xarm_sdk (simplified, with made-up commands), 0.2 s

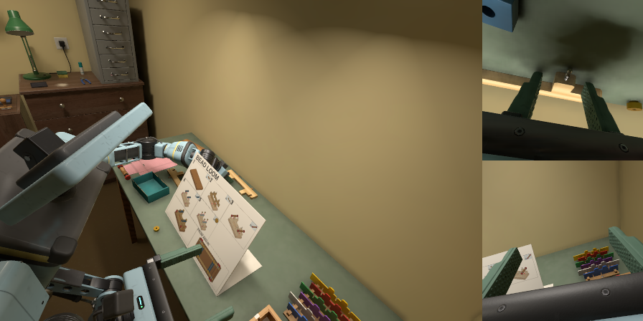R 505 -313 383, 94 35 -7, 35 -94 -3, 110. L 677 424 17, 59 26 -76, -41 91 0, 50. Base. Camera 475 -527 770, 22 81 -55, 98 -19 11
right.set_servo_cartesian([505.3, -312.7, 383.1, -153.9, -85.6, -5.8])
right.set_gripper_position(850)
left.set_servo_cartesian([677.0, 423.5, 17.5, 179.8, 40.5, -156.2])
left.set_gripper_position(389)
base.move(0.0, 0.0, 0.0)

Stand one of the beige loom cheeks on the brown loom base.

right.set_servo_cartesian([505.3, -312.6, 383.1, -153.9, -85.6, -5.8])
left.set_servo_cartesian([677.1, 423.6, 17.4, 179.9, 40.5, -156.1])
left.set_gripper_position(94)
base.move(0.1, -0.1, 0.0)
